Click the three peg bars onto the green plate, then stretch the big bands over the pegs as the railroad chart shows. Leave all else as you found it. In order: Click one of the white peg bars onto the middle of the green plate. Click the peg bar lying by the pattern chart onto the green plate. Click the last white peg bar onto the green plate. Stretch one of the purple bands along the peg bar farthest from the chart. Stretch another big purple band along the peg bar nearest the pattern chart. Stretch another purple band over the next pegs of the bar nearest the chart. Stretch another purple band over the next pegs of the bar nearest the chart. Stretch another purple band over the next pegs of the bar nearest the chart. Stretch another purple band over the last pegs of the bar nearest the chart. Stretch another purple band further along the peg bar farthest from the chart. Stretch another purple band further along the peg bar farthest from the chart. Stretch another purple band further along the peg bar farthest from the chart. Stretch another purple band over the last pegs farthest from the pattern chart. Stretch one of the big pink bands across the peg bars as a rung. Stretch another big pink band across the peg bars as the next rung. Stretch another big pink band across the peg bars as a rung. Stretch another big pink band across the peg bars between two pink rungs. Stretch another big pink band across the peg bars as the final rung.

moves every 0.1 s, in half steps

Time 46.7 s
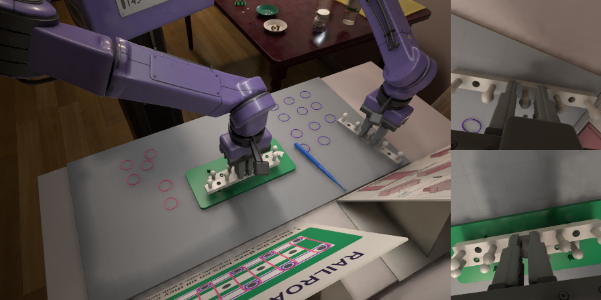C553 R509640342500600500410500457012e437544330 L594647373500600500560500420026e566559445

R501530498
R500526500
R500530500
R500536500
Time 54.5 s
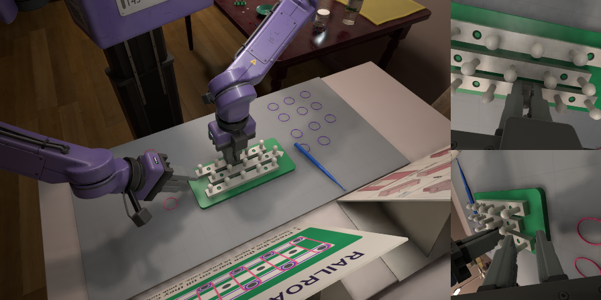C553 R479639337569565532442576472026e370561331 L503645355500600499410500457012e548561419

hold
L502534501
L502522501
L502510501
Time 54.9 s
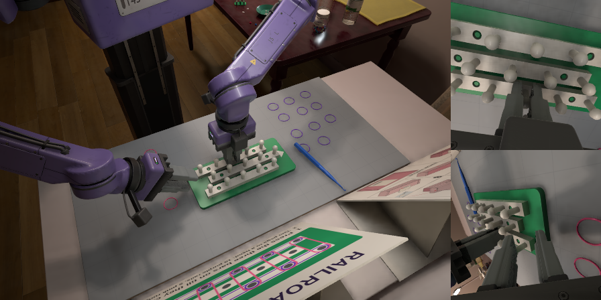C553 R479640337569565532442576472026e370561331 L503645355500600499410500457012e548561419

L502502501
L500496500
L500494500
hold
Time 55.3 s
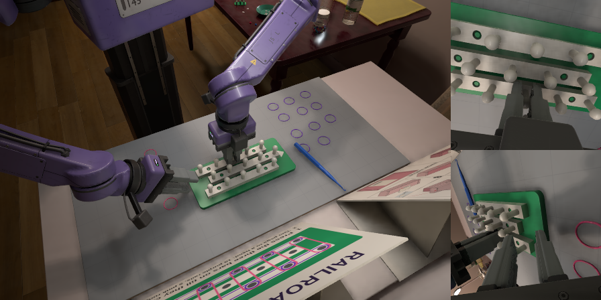C553 R479640336569565532441576472026e370562331 L503645355500600500410500457012e548560420

L500494500
hold
hold
R499500502501500498474 L500498500498500499514
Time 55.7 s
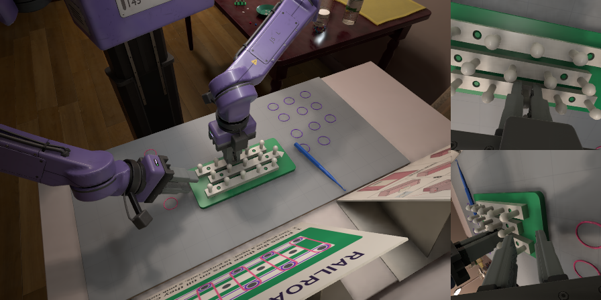C553 R479640336569565532441576472026e370561331 L503645355499600500409500458013e548560420

R501502502 L500502500
R509516504
R519530507 L501502502
R519540507502502501500 L502486501e502498501
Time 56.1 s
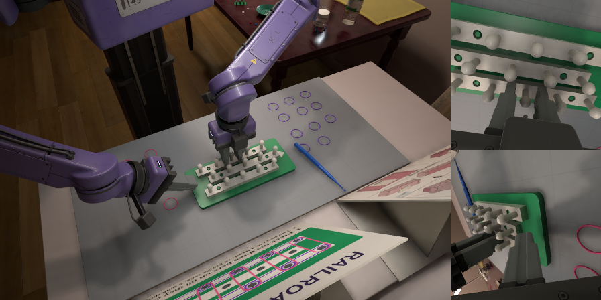C553 R481643337569564532442577472000e372563330 L503645355500600499409499458026e548560420

R513540505 L502466501e504486501
R505532503 L502440501502508499500e509474506
R501524502501500498500 L506424502502520499500
L527430507503532497500
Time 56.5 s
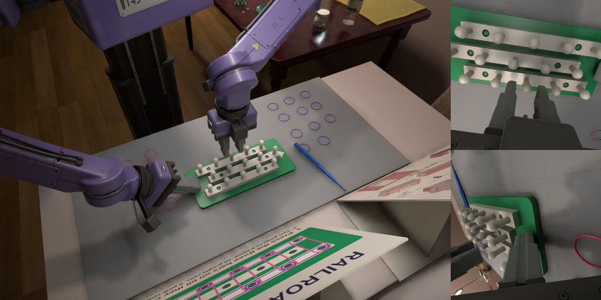C553 R482646337571563532443578473000e375565329 L503635356501600500407501464026e550556420

L553450510505540497500
L577478514505544497500e534494536
L589498517505546497500e536508543
L592512520505546497500e536520544
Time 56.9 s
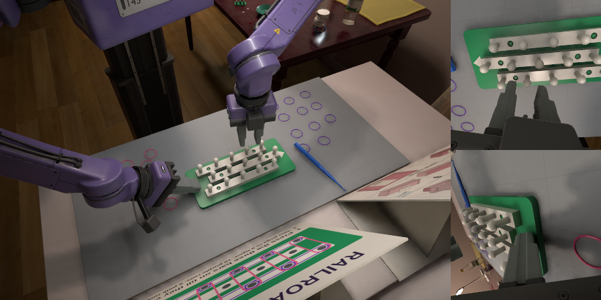C553 R482646337571562533444578473000e374566329 L515630359503600502401503488026e555554426

L594516518507546498500e534520546
L594518518507546498500e529520541
L596520519507546498500e527516540
L594520518507546498500e523516537
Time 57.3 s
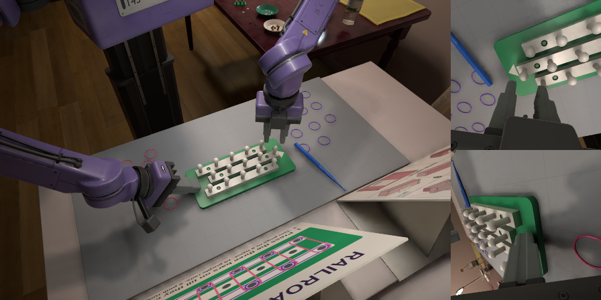C553 R482646337571562533444578473000e374566329 L531633362505600504401504515026e560557433

L594518518507544498500e521514537
L592518518507546498500e518516534
L592518518506546500500e518516536
L592518518506546500500e516516535
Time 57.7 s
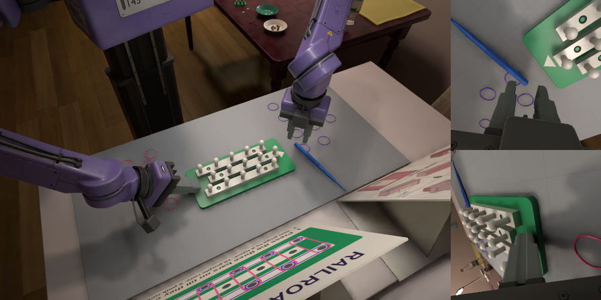C553 R482646337571562533444578473000e374566329 L546636366507600506409504541026e564560439

L594518518506546500500e513514528
L594516518506544500500e511514528
L589516517508544500500e509512523
L577516514506536500500e506514518
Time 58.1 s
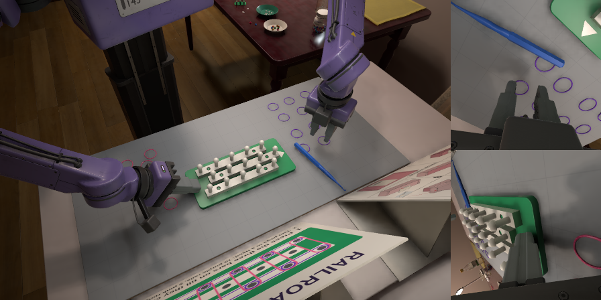C553 R482646337571562533444578473000e374566329 L561638369509599508422501563026e566562444

L560514509506530500500
L538508506
hold
hold
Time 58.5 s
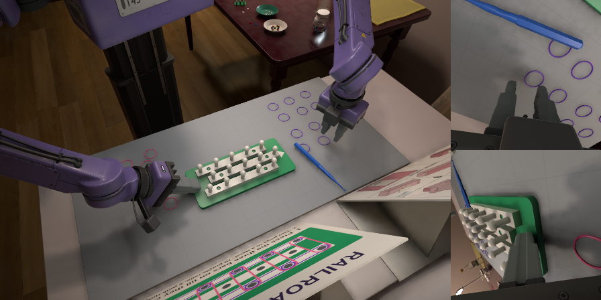C553 R482646337571562533444578473000e374566329 L567640371509599510429500571026e566563446

L503502497
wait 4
L503504495
hold
L503504495
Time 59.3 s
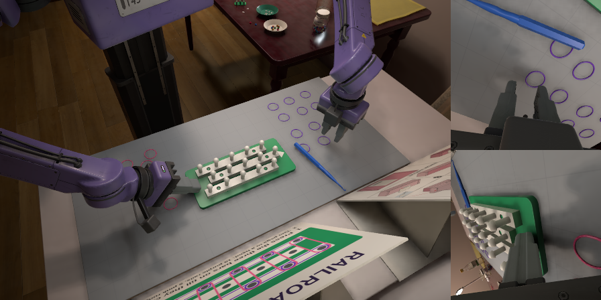C553 R482646337571562533444578473000e374566329 L567640370510599509429500571026e566563446

hold
hold
L509520504500502500484
L517536513
L520550518
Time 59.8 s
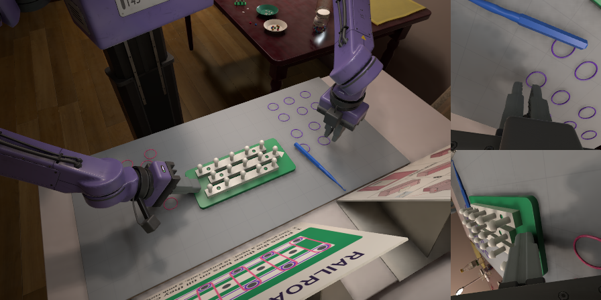C553 R482646337571562533444578473000e374566329 L568642371510599509430500571010e566564446

L515552512
L509544506
L504534501e496520499
L502520499
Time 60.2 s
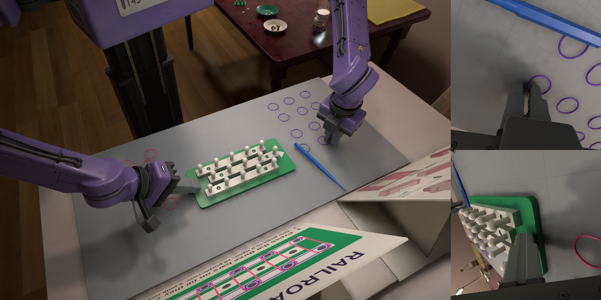C553 R482646337571562533444578473000e374566329 L570649373510599509430500571010e566567447

hold
hold
hold
L503506497502500501497
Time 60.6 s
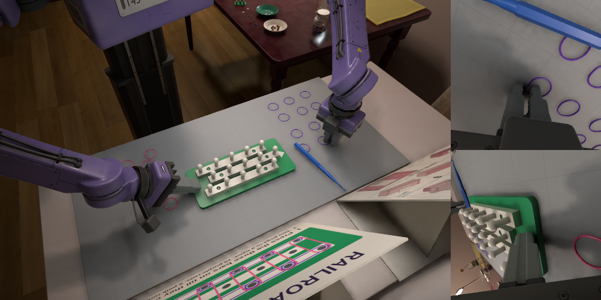C553 R482646337571562533444578473000e374566329 L570650373510599509430500571010e566568447

hold
L503506497500500500497
hold
L502506499500500500500
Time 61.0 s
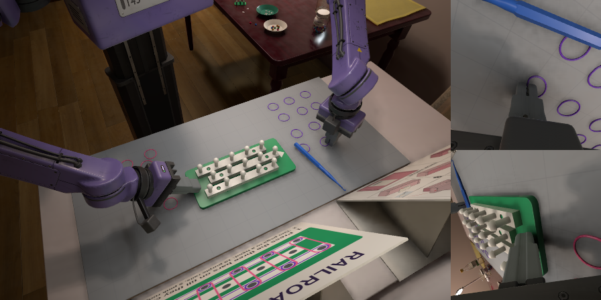C553 R482646337571562533444578473000e374566329 L570650373510599509430500571001e565568447

hold
L500496500
L495480503
L489466510
L483462518
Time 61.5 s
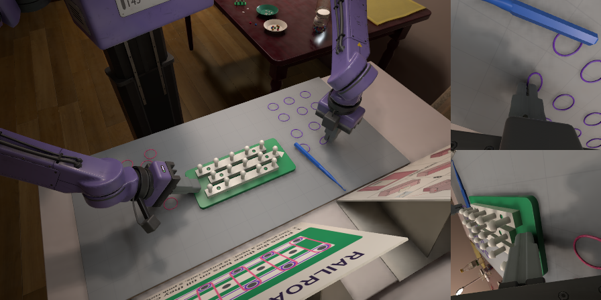C553 R482646337571562533444578473000e374566329 L569646374510599509430500571001e566566448

L475458526
L467452533e515476537
L463442523502492501500e511474528
L458438502499478502500
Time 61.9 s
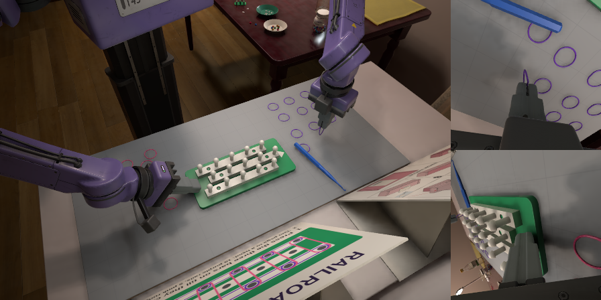C553 R482646337571562533444578473000e374566329 L563638379510599509428501570001e569562454

L454442478499466502500
L448450460499460502500
L444462452502456501500
L439476449502456501500e478484441
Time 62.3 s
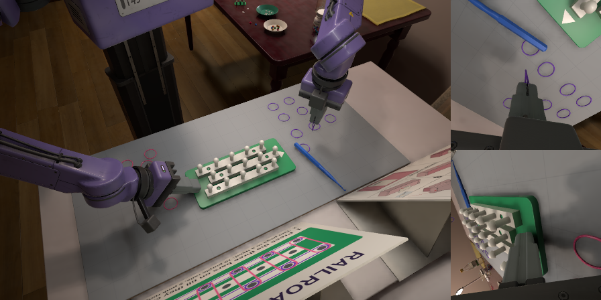C553 R482646337571562533444578473000e374566329 L554629374507599511414501551001e568556449

L435488448501456502500
L433500447501456502500
L434506446502456501500
L436508446502458501500e464496439
